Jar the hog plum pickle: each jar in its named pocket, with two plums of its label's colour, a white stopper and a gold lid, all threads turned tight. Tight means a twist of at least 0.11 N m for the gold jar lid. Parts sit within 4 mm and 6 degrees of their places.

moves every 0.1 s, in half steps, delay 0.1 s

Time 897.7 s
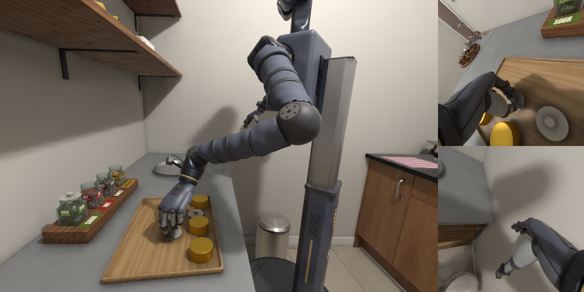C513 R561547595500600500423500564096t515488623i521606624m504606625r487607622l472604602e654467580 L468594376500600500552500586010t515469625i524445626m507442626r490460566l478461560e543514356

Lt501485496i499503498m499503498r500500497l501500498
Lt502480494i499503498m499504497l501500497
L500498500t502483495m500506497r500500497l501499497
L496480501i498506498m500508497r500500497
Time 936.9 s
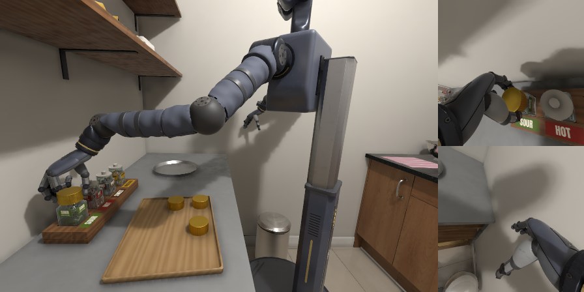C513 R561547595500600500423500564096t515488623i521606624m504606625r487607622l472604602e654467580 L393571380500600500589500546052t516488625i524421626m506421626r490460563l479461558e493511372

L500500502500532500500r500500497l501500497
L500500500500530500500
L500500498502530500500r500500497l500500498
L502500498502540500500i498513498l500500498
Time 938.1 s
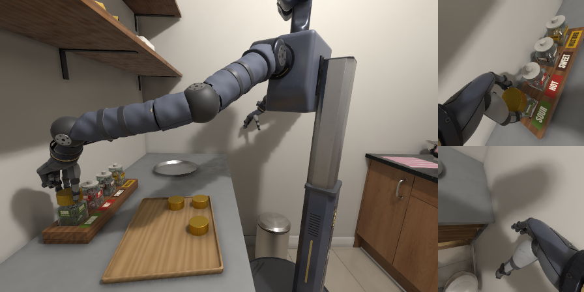C513 R560547595500600500423500564096t515488623i521606624m504606625r487607622l472604602e654467580 L393571381500600500579500439052t515489624i524422625m506422625r490459556l478459552e486505373

L502500500500512500500
hold
hold
hold
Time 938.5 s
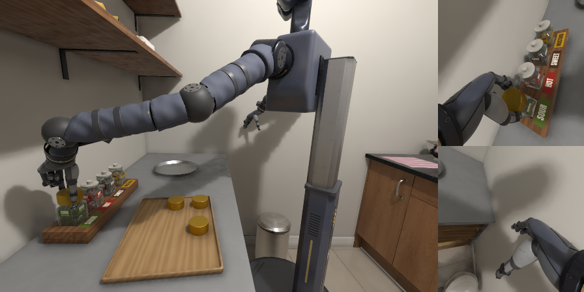C513 R560547595500600500423500564096t515488623i521606624m504606625r487607622l472604602e654467580 L393571381500600500576500435052t515489624i524422625m506422625r490457556l478458551e485505374

L500500500500502500500t501476496i499512498m500512497
L500500500500504500500t500489499i499505499m500505499
L500500500498502500500t500501500i500499500m500499500
L500500500498494500500t500502500i500498500m500498500
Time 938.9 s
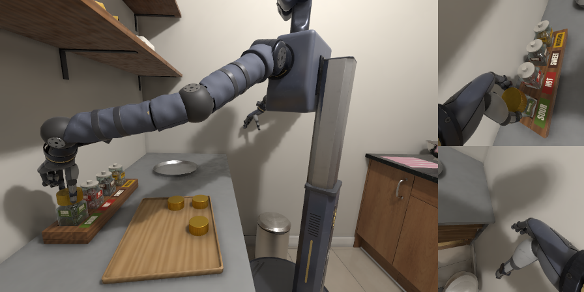C513 R560547595500600500423500564096t515488623i521606624m504606625r487607622l472604602e654467580 L393571381500600500575500433054t515490624i524421625m506421625r490457556l478458551e485505374

L500500498500470500500t500503500i500497500m500497500
L501500496500446498500t500503500i500496500m500496500
L502500498500436498500t500505500i500494500m500494500r500501502l500501501e537492461
L502498502500432500500t500502500r500502506l501502505e532506476
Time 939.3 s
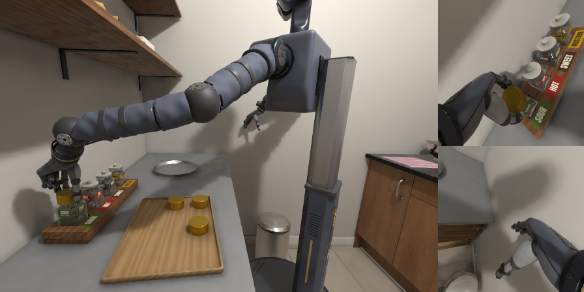C513 R560547595500600500423500564096t515488623i521606624m504606625r487607622l472604602e654467580 L393571380501600499592499461062t515493624i524416625m507416625r490457556l478458551e491504368

L499498504500428502500r500501504l500502504e529534498
L498500502500424502500t500499500r500503505l501502504e523548517
L498500498500420500500i499500500r500502504l500501504
L498500498500414500500l501501504
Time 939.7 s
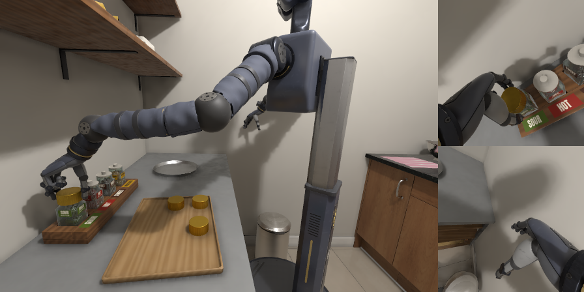C513 R560547595500600500423500564096t515488623i521606624m504606625r487607622l472604602e654467580 L393571381500600500599500515065t515494624i524413625m507413625r490460562l478461556e496512370

L498500500500410500500r500500502l500500503
L500500500500408500500r500500502
L500500500500410500500
L502500500498420500500r500499501
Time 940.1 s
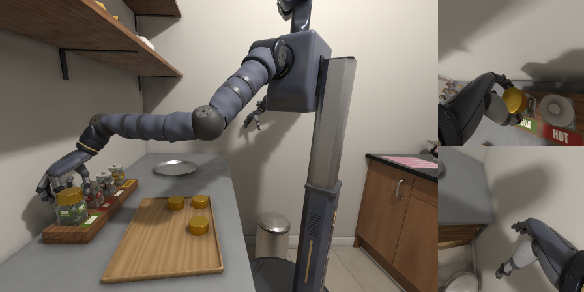C513 R560547595500600500423500564096t515488623i521606624m504606625r487607622l472604602e654467580 L393571380499600501568500573065t515494624i523414625m507413625r490461565l478461559e490518382

L502500502498436498500r500499501
L502502500500464498500
L500502500500488498500
hold
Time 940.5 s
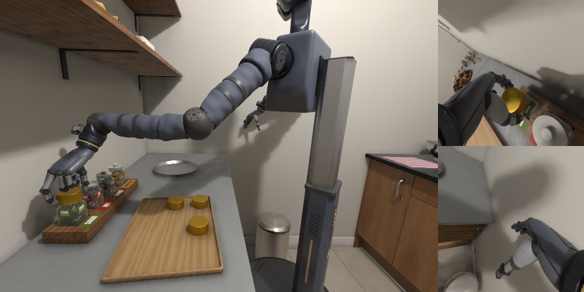C513 R560547595500600500423500564096t515488623i521606624m504606625r487607622l472604602e654467580 L393571380500600500544500590065t515494624i523414625m507413625r490460566l478461559e485519390

L502498500
L502500500
Lt500495500i500505500m500505500
L500500500500502500500
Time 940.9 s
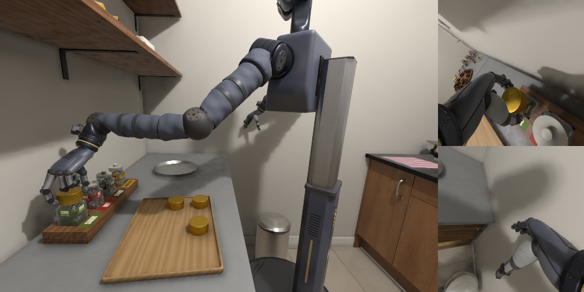C513 R560547595500600500423500564096t515488623i521606624m504606625r487607622l472604602e654467580 L393571380500600500544500590064t515493624i523414625m507414625r490460566l478461559e485519390

L500500500500504500500t500495500i500505500m500505500
L500500498500500500500t500495500i500505500m500505500
L500500500500502500500t500501500i500505500m500505500
L500500502500526500500i501500500m500505500
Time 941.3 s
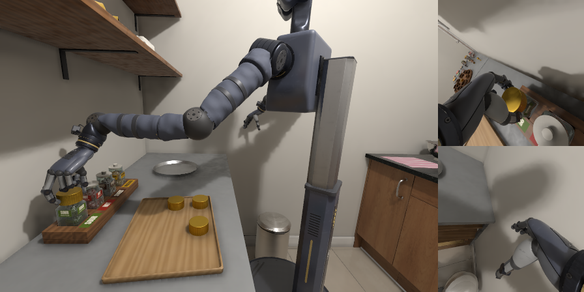C513 R560547595500600500423500564096t515488623i521606624m504606625r487607622l472604602e654467580 L393571380500600500545500589055t515490624i523420625m507420625r490460566l478461559e485519390

L500500500500554500500t501493500i500502500m500502500l501500500
L500500498500574500500t501481499i500506500m500504499r500500497l501500498
L500500498500586500500t501473496i499511499m500509498
L500500500502590500500i499512498m500511497r500500497l501500497
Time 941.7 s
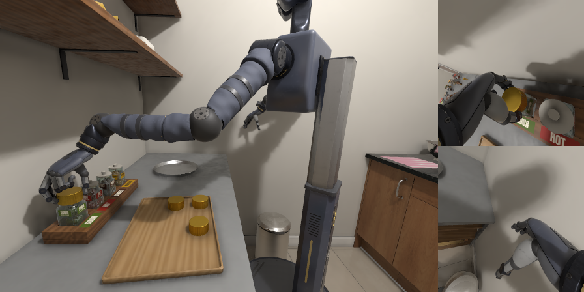C513 R561547595500600500423500564096t515488623i521606624m504606625r487607622l472604602e654467580 L393571380501600500583500556052t515488625i524420626m506420625r490460564l479461558e493517378

L500502500502590500500t501474495i499514498m499513497r500500497l501500497
L500502502502586500500r500500497
L500500500500580500500r500500497l500500498
L500500500500574500500i498514498m500513497r500500497l500500498e485466484
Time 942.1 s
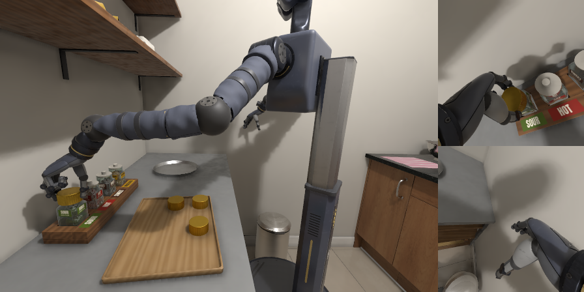C513 R560547595500600500423500564096t515488623i521606624m504606625r487607622l472604602e654467580 L393571381501600500600499496052t515487625i524420625m506421625r490460561l479461555e495510369

L500500500500570500500
L498500498502570500500r500499497l500499498
L500500500502568500500
L500500502500560500500
